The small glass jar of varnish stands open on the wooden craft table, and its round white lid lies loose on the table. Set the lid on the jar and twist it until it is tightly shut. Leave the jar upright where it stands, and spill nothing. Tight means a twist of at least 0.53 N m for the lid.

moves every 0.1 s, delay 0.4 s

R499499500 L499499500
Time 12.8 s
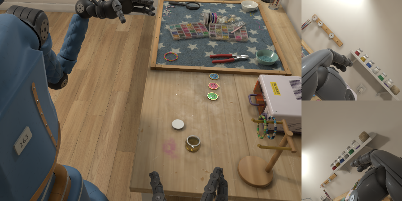C545 R517614309514502599596476487096t517487622i529606624m506607625r482607621e421654242 L490609460561500421421515440096t517513622i529394624m506393625r482393621e405676453

hold
Lr501511502
Lr504542495
Lr505563468
Lr504551450
Lr501523457
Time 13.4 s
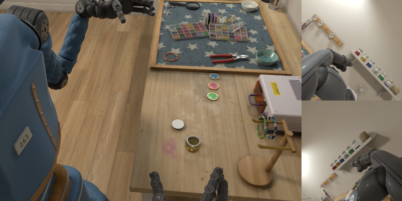C545 R517614309514502599596476487096t517487622i529606624m506607625r482607621e421654242 L490609460561500421421515440096t517513622i529394624m506393625r482393621e405676454

hold
Lr500501493
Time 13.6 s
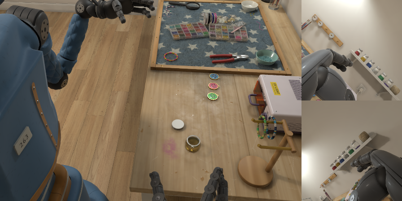C545 R517614309514502599596476487096t517487622i529606624m506607625r482607621e421654242 L490609460561500421421515440096t517513622i529394624m506393625r485424620e405676454

Lr500499495
hold
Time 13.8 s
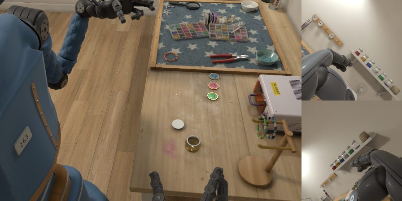C545 R517614309514502599596476487096t517487622i529606624m506607625r482607621e421654242 L490609460561500421421515440096t517513622i529394624m506393625r487460582e405676454

Rr501490501
Rr504458495
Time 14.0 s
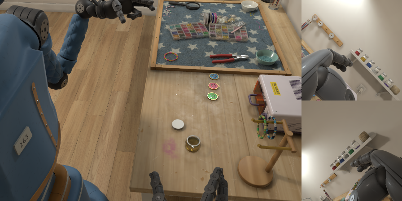C545 R517614309514502599596476487096t517487622i529606624m506607625r482607621e421654242 L490609460561500421421515440096t517513622i529394624m506393625r487461571e405676454

Rr505437468
Rr503450449
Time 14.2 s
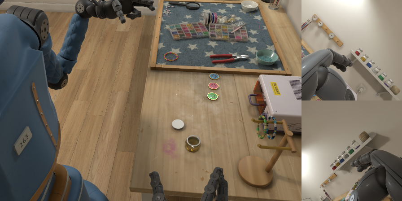C545 R517614309514502599596476487096t517487622i529606624m506607625r482607621e421654242 L490609460561500421421515440096t517513622i529394624m506393625r487460568e405676454

Rr501478455
hold
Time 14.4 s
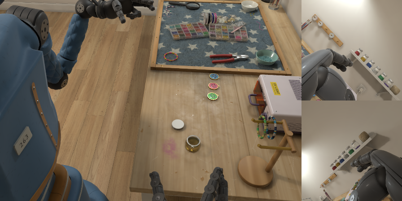C545 R517614309514502599596476487096t517487622i529606624m506607625r483599622e421654242 L490609460561500421421515440096t517513622i529394624m506393625r487460567e405676454

Rr500500492
Lt500499500
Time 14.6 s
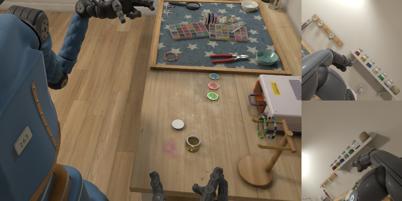C545 R517614309514502599596476487096t517487622i529606624m506607625r487550602e421654242 L490609460561500421421515440096t517513622i529394624m506393625r487460567e405676454

R501500501499500500500t500506502i499494501m500494500 L501503496502500500500t500494502i499506501m500506500
R504502503498500501500t500511502i499489501m500488500 L505510488505501501500t500489502i499511501m500512500
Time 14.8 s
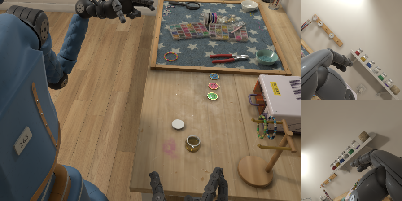C545 R517614309514502599596476487096t517487622i529606624m506607625r487540571e421654242 L490609460561500421421515440096t517513622i529394624m506393625r487460567e405676454

R508505505496500502500t500512501i499489500m500488500 L511518480511503502500t500486501i499511500m500512500
R510506506493500503500t500505500i500495500m500490500 L516524473518505503500t500489500i499512500m500512500
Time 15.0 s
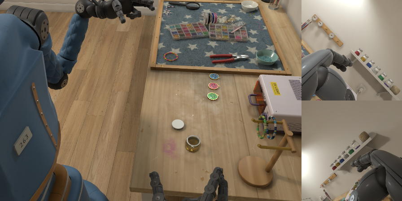C545 R517614309514502599596476487096t517487622i529606624m506607625r487540568e421654242 L490609460561500421421515440096t517513622i529394624m506393625r487460567e405676454

R512508509491500504500t500503500i500496500m500495500 L518528469523506505500t500491499i499505500m500511500
R514510510490500505500t500501500m500499500 L518529467526506505500t500495500i499506500m500505500
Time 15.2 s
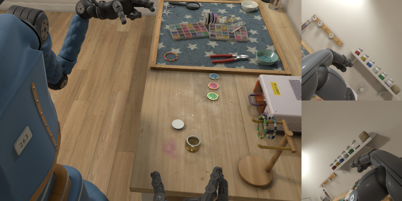C545 R518614310514503599596476487096t517490623i529602625m506603625r487540567e422654242 L490610459561502421421516440096t517510623i529398625m506397625r487460567e405676453

R517511511490500505500t500509501i500494501m500497500r500500499 L519530466528506505500t500498500i500501500
R518512511490500505500t500502500i500499500m500499500r500500499 L519529465528506505500t500490500i500505500m500503500r500500499
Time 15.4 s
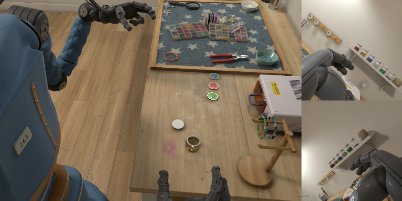C545 R520616311514507599597478488079t517499624i528594624m506595625r487540567e423653242 L493615454558511420419520444078t517500624i528406624m506405625r487460567e404676452

R518512512489500505500t500504500i500497500m500497500 L519529465528506506500t500498500i500503500m500503500r500499500e519494514
R517511512489500505500t500512500i500494500m500493499r500500498 L519530464528506506500t500493500i500505500m500505500r500500499
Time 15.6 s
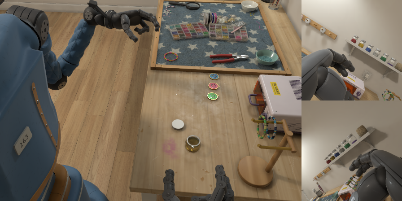C545 R523618313513514598598480490076t517499624i528592625m506592625r487540567e427650241 L498623447554528421416526452067t517495623i527411625m506412625r487460567e404676453

R516510511489500505500t500499500i500501500m500501500r500500501 L520530464528507505500t500503500i500501500m500501500r500500501
R514509509490501505500 L519530464528507505500i500499500
